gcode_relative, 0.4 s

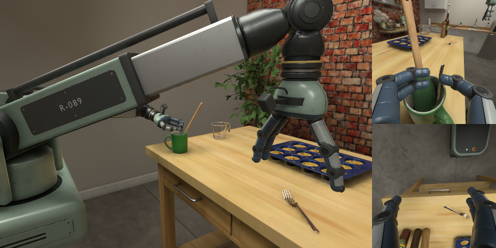R 457 -524 244, 0 0 -100, 0 100 0, 126, tips 0 -75 146, 12 74 147, -12 74 147. L 673 242 119, 33 -90 -28, -94 -35 1, 15, tips 0 17 130, 12 -15 131, -12 -15 131. Camera 82 -785 421, 51 83 -23, 85 -53 -2

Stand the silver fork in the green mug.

T1 G91 G1 X9.3 Y4.0 Z-6.4 A0.0 B0.0 C0.2 S110.2
T1 M100 (thumb) 0.0 11.5 0.0
T1 M100 (index) 0.0 -12.0 0.0
T1 M100 (middle) 0.0 -12.0 0.0
T2 G91 G1 X-4.2 Y10.0 Z6.8 A0.0 B0.0 C0.0 S25.3
T2 M100 (thumb) 0.0 4.8 0.0
T2 M100 (index) 0.0 -6.1 0.4
T2 M100 (middle) 0.0 -4.7 -0.1
